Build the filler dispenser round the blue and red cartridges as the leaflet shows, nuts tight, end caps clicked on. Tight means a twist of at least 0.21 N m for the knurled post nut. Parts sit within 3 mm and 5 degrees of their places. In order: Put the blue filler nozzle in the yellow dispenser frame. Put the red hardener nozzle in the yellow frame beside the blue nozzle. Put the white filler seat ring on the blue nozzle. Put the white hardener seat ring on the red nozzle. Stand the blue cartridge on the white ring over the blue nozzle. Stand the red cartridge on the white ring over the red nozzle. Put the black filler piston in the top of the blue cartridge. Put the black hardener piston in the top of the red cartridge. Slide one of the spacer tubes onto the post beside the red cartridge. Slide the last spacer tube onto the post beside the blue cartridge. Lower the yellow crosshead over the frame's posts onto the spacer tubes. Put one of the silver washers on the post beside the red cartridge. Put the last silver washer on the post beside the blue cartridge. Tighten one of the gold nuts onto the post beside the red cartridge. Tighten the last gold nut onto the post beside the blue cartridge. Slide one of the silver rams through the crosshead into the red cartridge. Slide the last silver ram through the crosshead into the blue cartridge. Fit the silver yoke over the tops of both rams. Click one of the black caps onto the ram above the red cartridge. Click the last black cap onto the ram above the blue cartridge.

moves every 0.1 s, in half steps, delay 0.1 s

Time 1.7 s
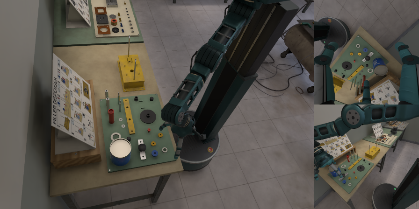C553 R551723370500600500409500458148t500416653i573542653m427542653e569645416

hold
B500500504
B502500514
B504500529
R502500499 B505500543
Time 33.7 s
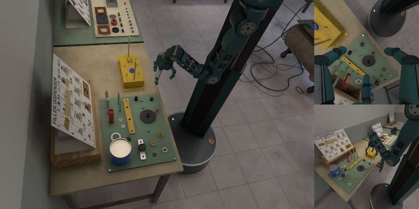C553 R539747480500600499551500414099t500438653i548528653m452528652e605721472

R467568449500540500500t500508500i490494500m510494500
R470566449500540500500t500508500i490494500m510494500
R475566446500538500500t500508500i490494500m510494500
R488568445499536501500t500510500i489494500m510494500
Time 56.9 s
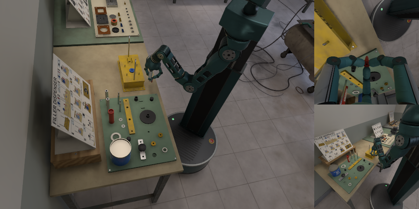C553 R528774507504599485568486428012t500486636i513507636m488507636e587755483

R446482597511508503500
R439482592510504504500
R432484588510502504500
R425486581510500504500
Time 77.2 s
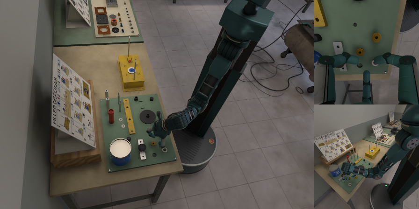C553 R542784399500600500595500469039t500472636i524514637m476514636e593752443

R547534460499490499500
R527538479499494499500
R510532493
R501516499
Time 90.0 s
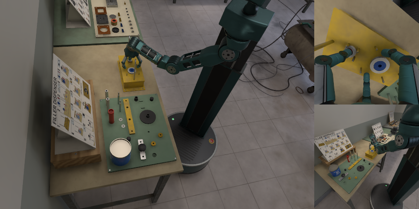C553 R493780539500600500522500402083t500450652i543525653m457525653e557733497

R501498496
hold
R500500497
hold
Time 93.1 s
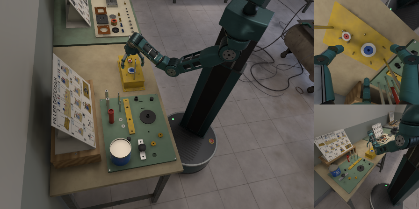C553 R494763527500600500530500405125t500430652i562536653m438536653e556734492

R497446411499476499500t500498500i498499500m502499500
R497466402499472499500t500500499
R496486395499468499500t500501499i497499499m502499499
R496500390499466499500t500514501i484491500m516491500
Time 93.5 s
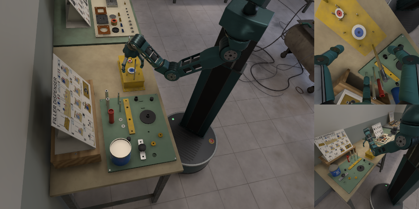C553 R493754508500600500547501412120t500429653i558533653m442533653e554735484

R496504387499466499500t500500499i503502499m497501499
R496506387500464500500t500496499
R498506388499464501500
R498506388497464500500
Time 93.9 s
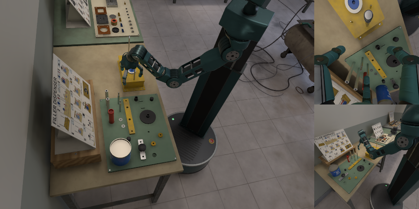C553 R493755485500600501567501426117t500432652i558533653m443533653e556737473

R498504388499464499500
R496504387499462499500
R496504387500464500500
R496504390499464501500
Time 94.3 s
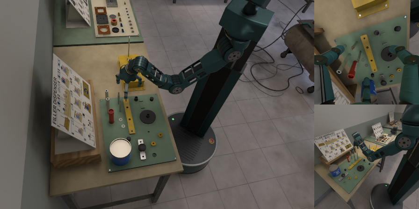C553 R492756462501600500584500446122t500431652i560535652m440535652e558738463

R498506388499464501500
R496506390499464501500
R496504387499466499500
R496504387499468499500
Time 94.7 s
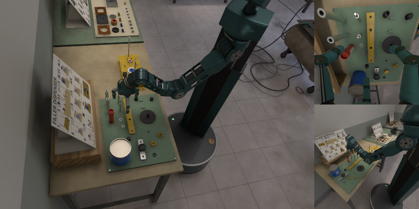C553 R491757439500600500595500469122t500431652i560535652m440535652e559737453

R496504387499468501500
R496504390499468501500
R498504388499468501500
R498504388499470501500
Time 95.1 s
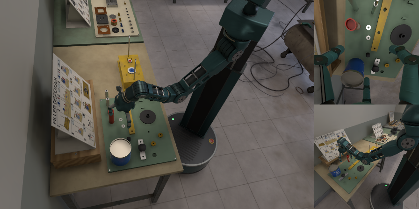C553 R490758416501600501600499492122t500431652i560535652m440535652e559733443

R498504388499472501500
R496504390499472501500
R496506392499474501500
R497508408499480501500
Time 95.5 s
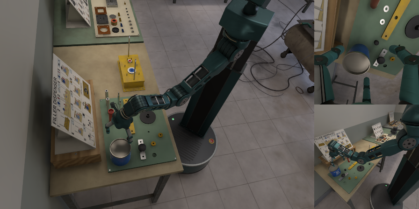C553 R490759393500600501599500512122t500431652i560535652m440535652e558725432

R498512426497484500500
R499522456
R497528480499496501500
R497522497
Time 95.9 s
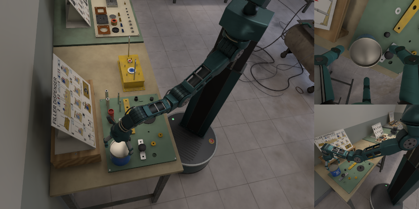C553 R490762380501600500598499522122t500431652i560535652m440535652e557716425

hold
hold
hold
R500522500
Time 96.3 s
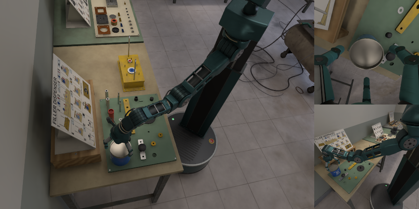C553 R489764380500600500598500522122t500431652i560535652m440535652e557717425

R500546500
R500558500
R499554499
R500542500
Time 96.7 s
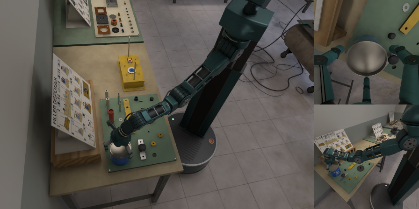C553 R489773379500600500598500522122t500431652i560535652m440535652e557718425

R500530500
R500514500
hold
hold
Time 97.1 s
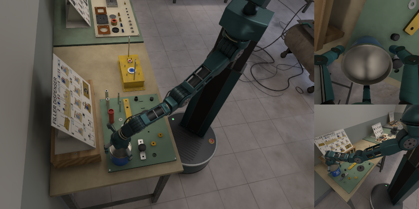C553 R489778379500600500598500522122t500431652i560535652m440535652e557717425

hold
Rt500508500i495497500m505497500
hold
Ri495497500m505497500
Rt500501500i495497500m505497500
Ri495497500m505497500
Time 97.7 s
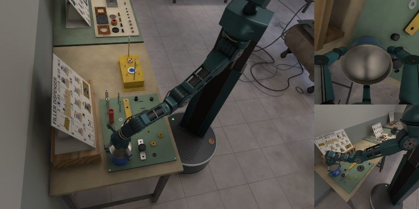C553 R489778379500600500598500522110t500438652i556532652m445532652e557718425

Rt500501500i495497500m505497500
Rt500502500i499499500m505497500
Rt500504500m501500500
Ri493496500m507496500
Rt500514500i478488499m520488499
Rt500525498i466481494m533481494
Rt500528497i464479492m536479492
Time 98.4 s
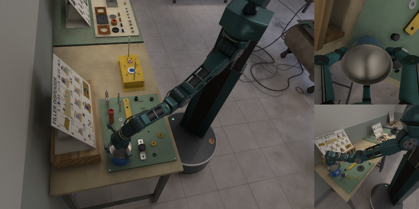C553 R489778379500600500598500522101t500440652i551529652m450529652e557718425

R500492500
R500474503
R505454514
R514434531500502500500
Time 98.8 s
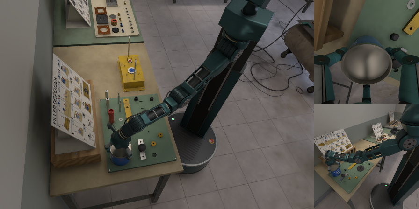C553 R489777380501600500598499522100t500440653i550529652m450529652e558719426

R529428558500506500500
R535422580500508500500
R531428595500512500500
R520436601500514500500
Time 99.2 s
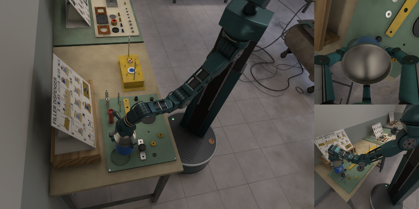C553 R495764392500600500598500518100t500441653i550529652m450529652e561728432

R512444602501516499500
R505444603500516500500
R501444605500518500500
R494444606500520500500
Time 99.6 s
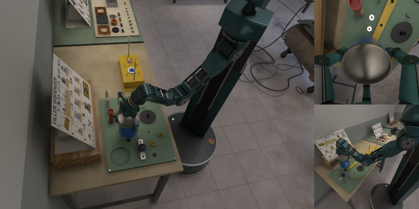C553 R497755413500600499600500507100t500441653i550529652m450529652e562735441

R490444605501522499500
R484444604501522499500
R481450604501522501500
R478460607501524501500
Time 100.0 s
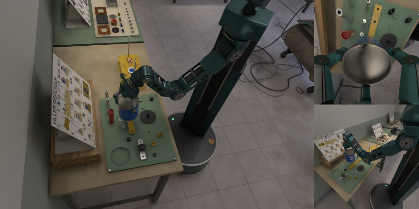C553 R495746434501600500600499492100t500441653i550529652m450529652e557734449

R477468609500524500500
R476474610500524500500
R473478610501524501500
R471480608501524501500
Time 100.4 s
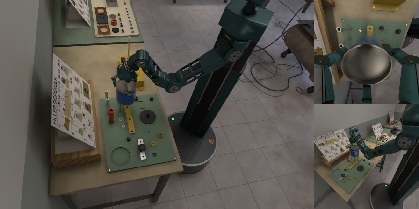C553 R490742456501600499597499475100t500441653i550529652m450529652e552732459

R471480608500522500500
R473480607500522500500
R474478608501522501500
R476478610501522501500
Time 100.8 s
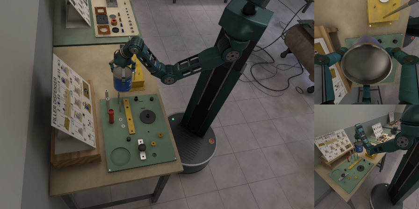C553 R483740478501600499592498460100t500441653i550529652m450529652e547728471

R478480610501522501500
R481484610501520501500
R488496609500520500500
R495512607500520500500
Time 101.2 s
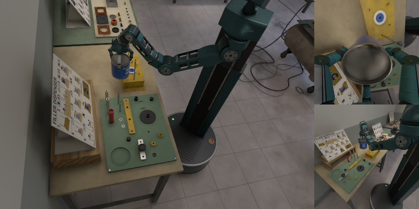C553 R478738501501600499585499447100t500441653i550529652m450529652e544722482

R513526599501520501500
R532530591501518501500
R557532573501516501500
R577530551501514501500
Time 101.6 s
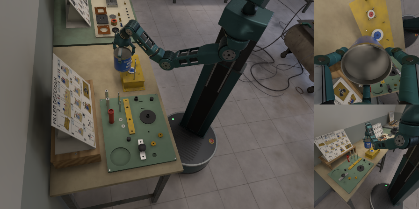C553 R481745522501600499576498435100t500441653i550529652m450529652e546722493

R576528527500510500500
R556524509500506500500
R531514501
R514504497501502499500
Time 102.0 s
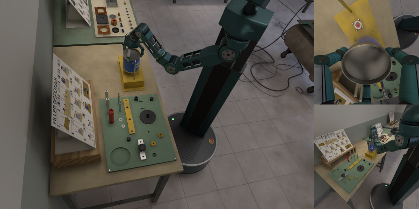C553 R494752527500600499572499431100t500441653i550529652m450529652e556733496

hold
hold
hold
hold
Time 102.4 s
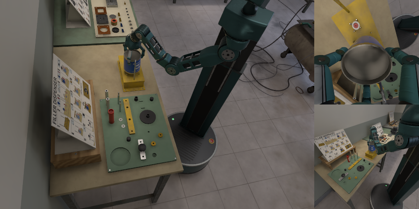C553 R495753527501600500572499430100t500441653i550529652m450529652e557734495

hold
R503488497
hold
hold
hold
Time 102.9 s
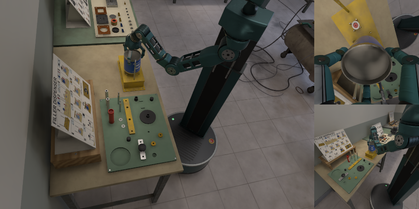C553 R495753527501600500572499430100t500441653i550529652m450529652e557734495

R504496504
R505502511
R507506510
R504504504
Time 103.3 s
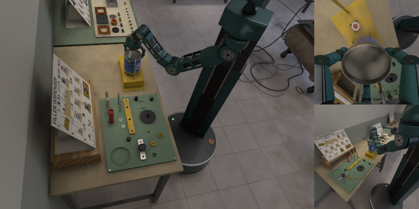C553 R496754528501600500572499430100t500441653i550529652m450529652e558734495

R503504500
R503502500
R503504500
R503506500
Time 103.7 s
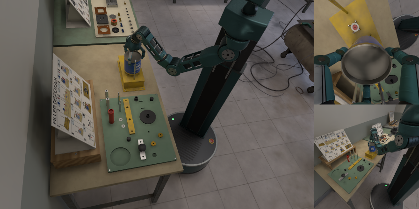C553 R496757528501600500572499430100t500441653i550529652m450529652e559736495

R501504499
R501498499
hold
hold
R503500500t500520499i473484496m527485496
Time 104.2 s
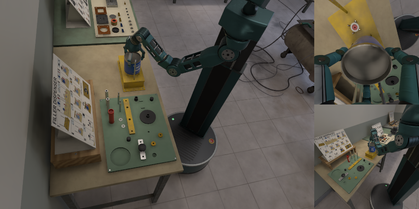C553 R496759528501600500572499430100t500441653i550529652m450529652e560736495

Rt500507500i491495500m509495500
R504498499t500499500i501500500m499500500
R501498499500500500500t500499500
Rt500498500i501501500m499501500
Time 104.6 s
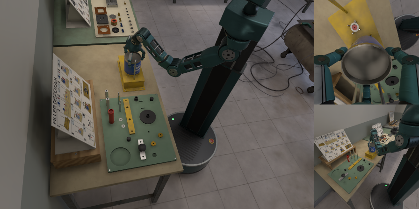C553 R496759528500600500572499430104t500439653i552530652m449530652e560737495

Rt500498500i501501500m499501500
Rt500495500i504502500m495503500
Rt500494500i507504500m493504500
Ri506503500
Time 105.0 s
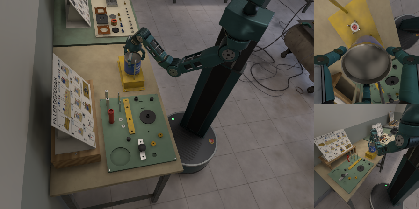C553 R496759528500600500572500430111t500435653i555532652m445532653e560737495

Ri503502500
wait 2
R501496501
R500482500
R500464500
